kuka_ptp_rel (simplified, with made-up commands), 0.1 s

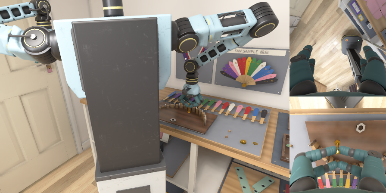R joints 35 104 -80 142 60 -55 5, 226 -343 885, -1 0 -100, 72 69 -1, 0, tips 19 -8 109, 19 8 110, -19 7 109, -19 -7 109. L joints 147 76 -125 123 -69 101 -45, 362 306 1165, 0 0 -100, 0 -100 0, 112, tips 19 66 131, 19 -66 131, -19 -66 131, -19 66 131. Torso joints 768. Base. Camera -574 8 1322, 91 -13 -40, -16 -99 -5

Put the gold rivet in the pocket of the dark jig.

R: PTP_REL {A1 -0.51, A2 -3.67, A3 -0.02, A4 -0.86, A5 -1.95, A6 -1.76, A7 2.34}
R: GRIP(0.0)
L: PTP_REL {A1 0.06, A2 0.08, A3 0.02, A4 0.10, A5 0.01, A6 0.06, A7 0.06}
